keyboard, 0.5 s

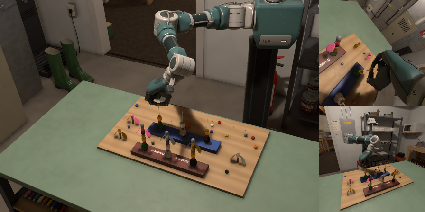R -60 904 1149, 5 99 8, -95 3 31, 2, tips 18 34 106, 19 57 108, 6 45 65, -10 41 58, -22 41 52. Base. Camera 1054, -4 62 78, 100 6 0

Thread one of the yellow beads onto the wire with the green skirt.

> f38 w1 x2
